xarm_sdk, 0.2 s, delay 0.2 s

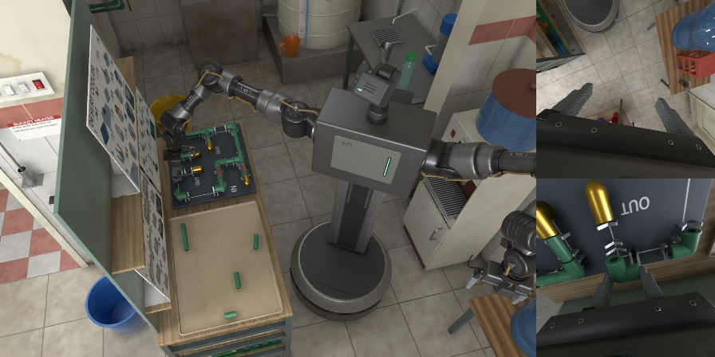R 180 -782 91, 12 -17 -98, 82 57 0, 44. L 419 446 399, 0 0 -100, 0 100 0, 110. Camera 1038 70 1549, -53 -25 -81, -38 92 -3
right.set_servo_cartesian([179.9, -782.4, 90.6, 180.0, 12.1, 124.9])
right.set_gripper_position(344)
left.set_servo_cartesian([418.7, 446.1, 398.8, -180.0, 0.0, 180.0])
left.set_gripper_position(850)

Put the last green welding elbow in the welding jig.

right.set_servo_cartesian([179.1, -783.7, 81.2, 180.0, 12.1, 124.9])
right.set_gripper_position(283)
left.set_servo_cartesian([419.1, 446.2, 398.6, -180.0, 0.0, 180.0])
